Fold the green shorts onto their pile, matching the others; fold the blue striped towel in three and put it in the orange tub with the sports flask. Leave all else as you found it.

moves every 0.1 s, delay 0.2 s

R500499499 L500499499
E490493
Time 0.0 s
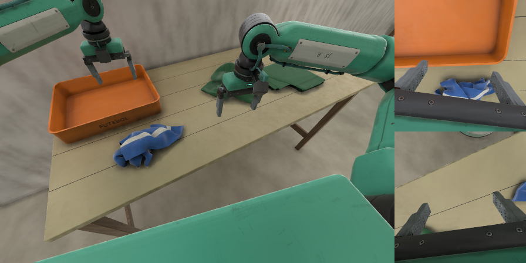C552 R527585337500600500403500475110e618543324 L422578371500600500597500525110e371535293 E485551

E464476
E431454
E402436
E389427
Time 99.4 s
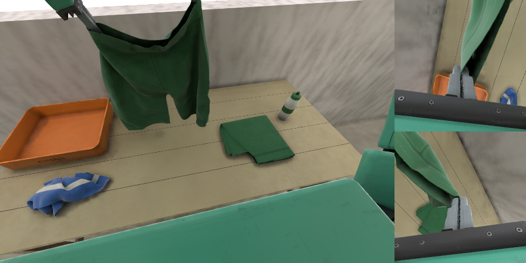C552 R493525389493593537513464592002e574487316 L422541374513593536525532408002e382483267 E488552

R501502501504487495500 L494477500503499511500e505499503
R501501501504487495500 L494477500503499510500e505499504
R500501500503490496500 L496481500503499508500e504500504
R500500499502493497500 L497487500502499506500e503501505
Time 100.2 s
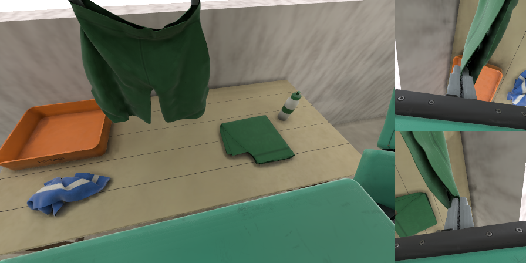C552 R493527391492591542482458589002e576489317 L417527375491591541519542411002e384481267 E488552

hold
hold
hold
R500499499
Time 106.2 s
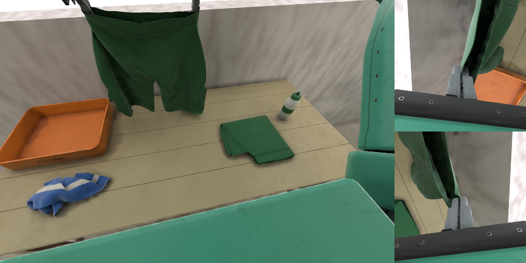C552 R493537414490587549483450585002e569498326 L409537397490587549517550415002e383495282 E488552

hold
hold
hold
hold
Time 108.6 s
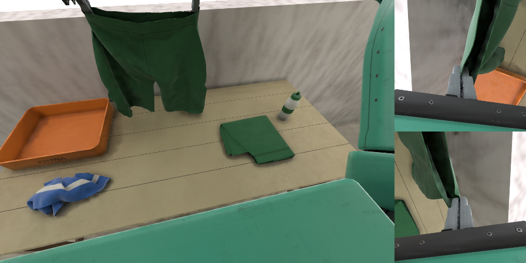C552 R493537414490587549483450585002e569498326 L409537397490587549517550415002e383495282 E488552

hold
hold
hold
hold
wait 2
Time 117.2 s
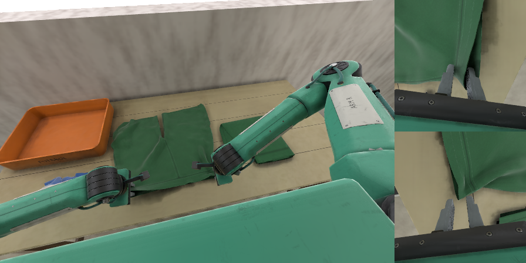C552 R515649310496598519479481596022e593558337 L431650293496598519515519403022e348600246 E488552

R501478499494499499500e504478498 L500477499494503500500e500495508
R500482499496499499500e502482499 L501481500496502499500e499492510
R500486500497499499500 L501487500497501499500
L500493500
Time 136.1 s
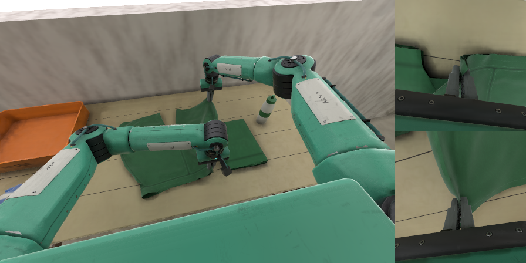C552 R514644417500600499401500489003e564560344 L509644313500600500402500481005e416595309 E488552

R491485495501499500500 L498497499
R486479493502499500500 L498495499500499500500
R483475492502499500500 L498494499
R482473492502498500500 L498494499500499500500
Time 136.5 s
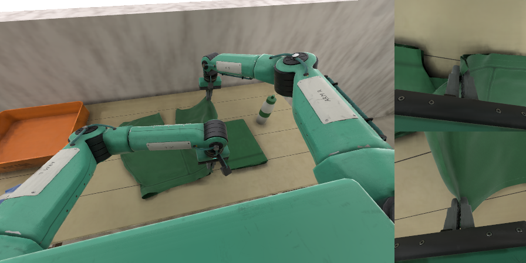C552 R511640416500600500401500488003e564558344 L508643313500600500402500481005e416595309 E488552

R481473491 L497494499
R481473491502498501500 L497495499500499500500
R481473491 L498495499
R482473492502498500500 L498494499500499500500
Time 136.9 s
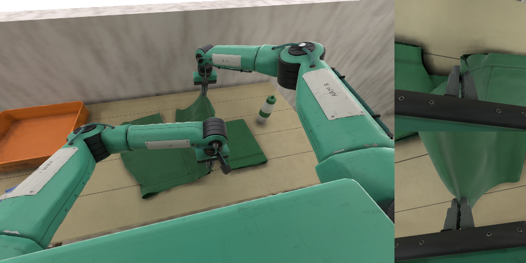C552 R503629413500600503401500486003e564552344 L507641314500600500402500480005e415594309 E488552

R482473492 L498494499
R482473492502499500500 L497494499501499500500
R481473491502498501500 L497494499
R482473491 L498494499500499500500
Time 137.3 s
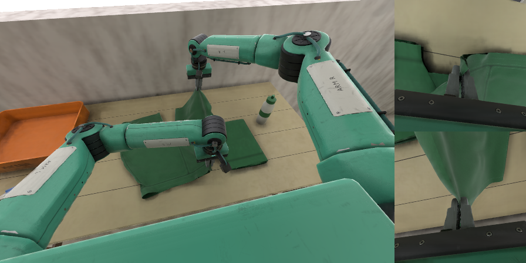C552 R496618411499600506401500483003e563546344 L507639314500600500402500479005e414593309 E488552

R483474492501499500500 L498495499
R485479494502499500500 L498496499500499500500
R490486495501499500500e491492499 L498497499
R495492497
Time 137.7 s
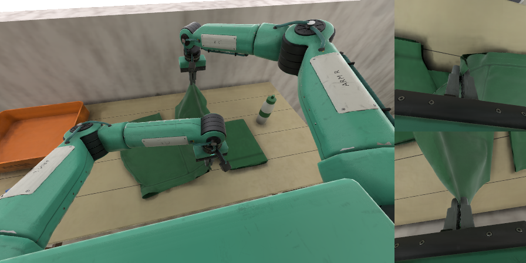C552 R489608408499600508402500481003e560540343 L506637314500600500403500477005e414592310 E488552

hold
hold
hold
hold
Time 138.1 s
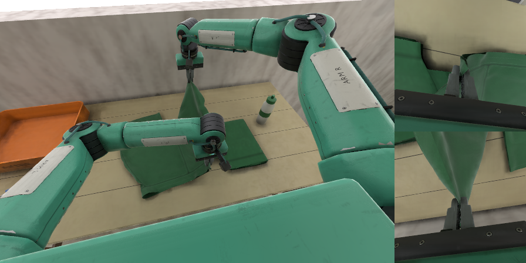C552 R487605407498600508402500480003e559537343 L506637314500600500403500477005e413592310 E488552

R500498498
hold
B500501500
B500508500
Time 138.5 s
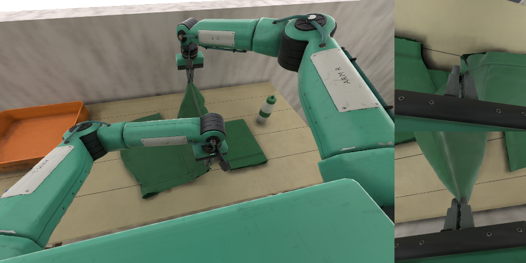C552 R487605407498600508402500480003e559537343 L506637314500600500403500477005e413592310 E488552

B500521500
L497498499 B500534500
B500546500
B500555500
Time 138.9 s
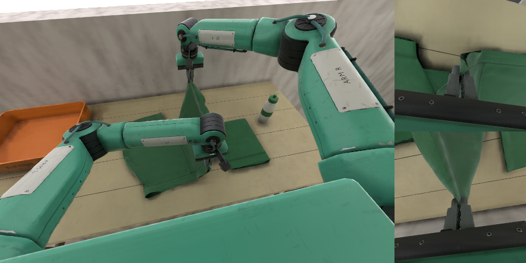C552 R486605407498600508402500480003e556537343 L505637314499600500403499477005e411592309 E488552

B500561499
B500563499
B500562500
B500557500
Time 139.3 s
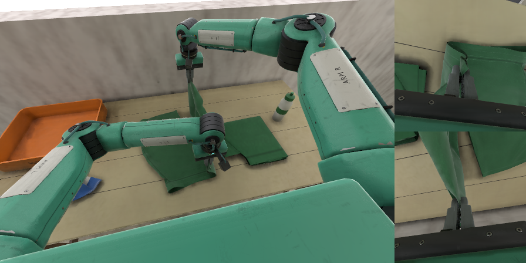C552 R487605407499600508402500480003e559537343 L506636314500600500403500477005e413592310 E488552

B500548500
B500537500
B500524500
B500510500
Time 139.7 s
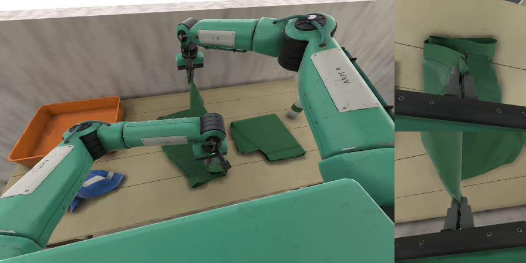C552 R487605407499600508402501480003e560537343 L506636314500600500403500477005e415592310 E488552

hold
hold
B500500500
hold
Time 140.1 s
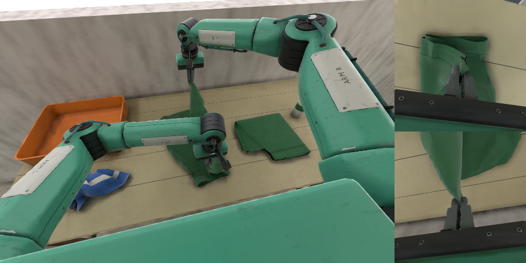C552 R487605407498600508402500480003e559537343 L506636314500600500403500477005e414592310 E488552

hold
hold
hold
hold
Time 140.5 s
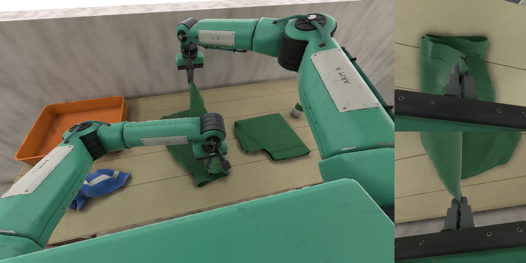C552 R487605407499600508402500480003e559537343 L506636314500600500403500477005e414592310 E488552

hold
hold
hold
hold
hold
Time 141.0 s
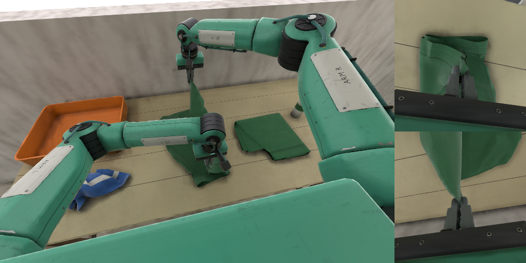C552 R487605407498600508402500480003e559537343 L506636314500600500403500477005e413592310 E488552

hold
hold
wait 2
R494502497501499499500 L499500498500500499500
R487506495502498498500 L499501498
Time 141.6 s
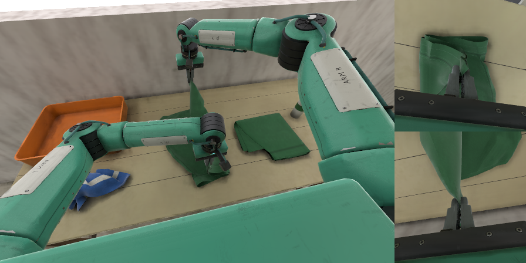C552 R487605407498600508402500480003e559537343 L506636314500600500403500477005e413592310 E488552

R481510493502498497500 L498503497501499498500
R479513491502497496500 L498503497501499498500
R478514491503497496500 L498504496501499497500
R478514492504497496500 L499504496500499497500
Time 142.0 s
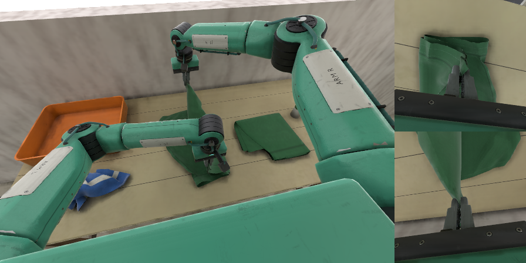C552 R480610405502599511403505477003e552539343 L505638313502600501403502476005e412593309 E488552

R479515492503496496500 L498504496500499498500
R480516492503496496500 L498504497501499498500
R481516492503497496500 L498505497501499497500
R481516492503497496500 L498505496
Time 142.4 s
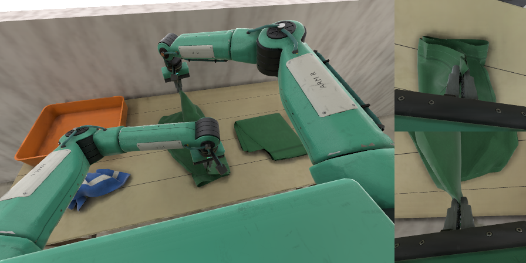C552 R472616402507599515404511473003e545541343 L505640312505600501403505475005e410595308 E488552

R481516492503497496500 L498505496500499498500
R482517492503497496500 L498505496501499497500
R483518492503497496500 L498505496501499496500
R484519493502498497500 L498505496501498496500
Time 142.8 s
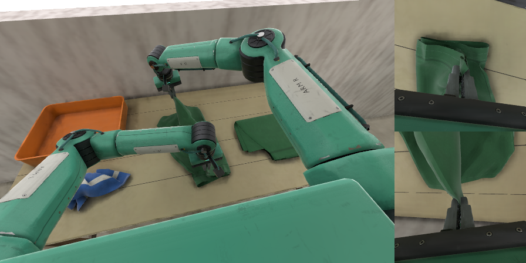C552 R464623400512597519406517470003e536544342 L504642311509600502404509474005e407597306 E488552

R485520493502498497500 L499505496500498496500
R485521493502498497500 L499505496500499496500
R485521493502499497500 L499505496501499496500
R486521493502499497500 L498506496501498496500
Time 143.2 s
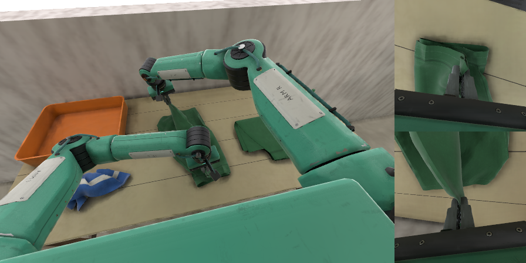C552 R457632397516596522408523467003e527550340 L503645310514599502405515472005e404600303 E488552

R486521492502498497500 L497507496501498496500
R486521492502498497500 L498507496501499495500
R485520491501499496500 L497508495501498494500
R485518492501499495500 L497509495501498493500
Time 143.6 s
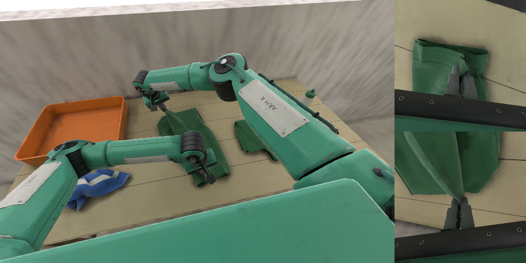C552 R450643394520595525410528466003e515559336 L502648309521598504407522470005e398604299 E488552

R483517491502499494500 L496511494501498490500
R484516490502499493500 L495512495502498489500
R487512491502500494500 L495510495502498491500
R492507493502500496500 L497507496501499493500
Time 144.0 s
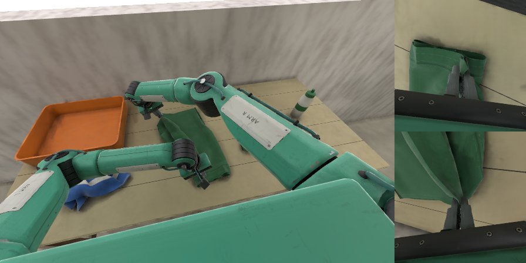C552 R443651391528592526413536465003e501568328 L501653307534594507412534468005e390609291 E488552

R497503496501500498500
L501501499
hold
hold
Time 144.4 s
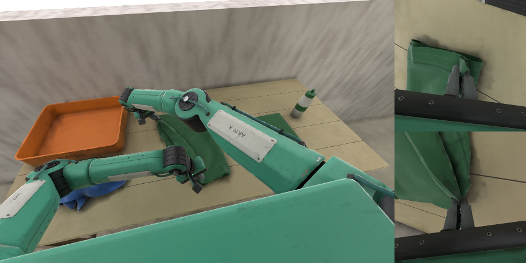C552 R441653390532591527415540466003e495573323 L500655306540591508414540467005e387611287 E488552

hold
R502498498
hold
L502500499
L503500499
hold
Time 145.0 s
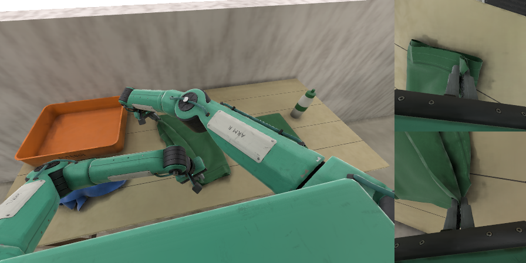C552 R441653390532591527415540466003e495573322 L500655306540592508414540467005e387611287 E488552

hold
hold
R502499498501500499500 L501499499501499497500
R502499498502499498500e497510495 L500499500502499493500
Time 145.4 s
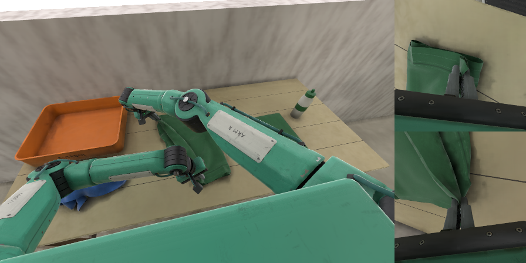C552 R441653390532591527415540466003e495573322 L500655306539592508414540467005e387612287 E488552

R501499497504499497500e498514495 L500498499502500490500
R502499497505500496500e497516493 L500498499502500489500
R501499497505499496500e496518492 L500498500503500488500
R502499498505499496500e497519491 L500498500503500487500
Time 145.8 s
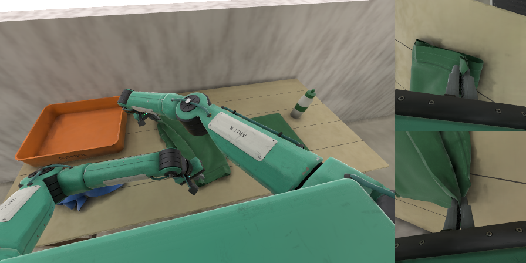C552 R441654389535589531416544467003e495576322 L500655306549587510419549468005e383613283 E488552

R503499498 L500498499503500487500
L500498499503500488500
R502497499501500499500 L500498499503500488500
R502498499501500499500 L500498499503500487500e485500483
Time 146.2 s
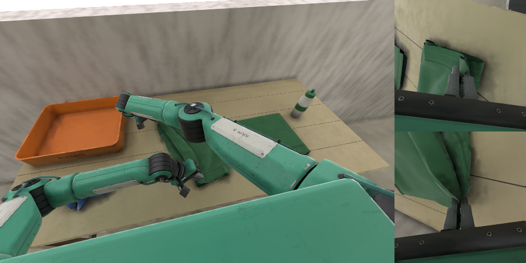C552 R441654389538585535419549469003e495582320 L500654306565575513431566470005e375616272 E488552

L499498499503499487500
R502498498501500500500 L499497500503499488500
Re499505498 L500498499502500491500
L501498499501500493500
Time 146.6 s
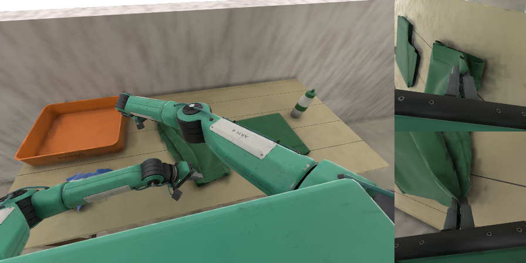C552 R441654389539585536419550470003e495582320 L499653307578561517444578472005e369616265 E488552

L500499499501500496500
hold
hold
hold
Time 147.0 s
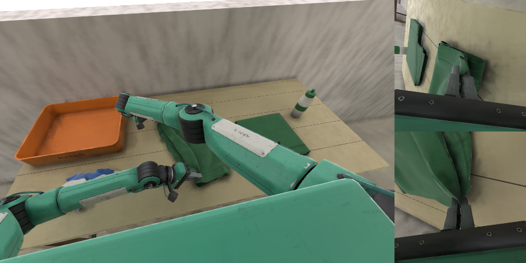C552 R441653389539585536419551470003e495583320 L499653307581555517450582474005e368616263 E488552

hold
hold
R503499498
R504499498
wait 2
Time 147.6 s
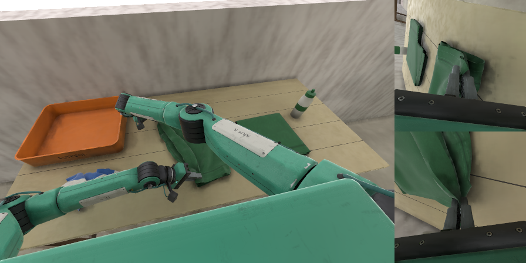C552 R441654389539584536419551470003e496583320 L499653307581555517450582474005e368616263 E488552

R502498498
hold
R502499498500500500510 L501499499500500500510
R501499498500500500509 L501499499500500500506
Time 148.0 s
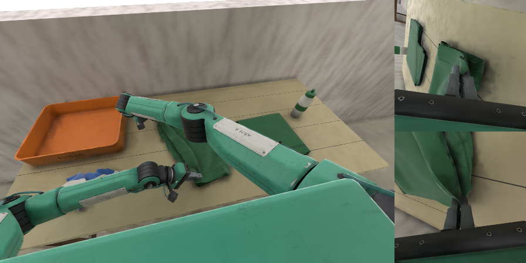C552 R442653389539585536419550470003e497583321 L499653307581555517450582474005e368616263 E488552

R500499498500500500515 L500499499500500500517
hold
L500500499
R502498499
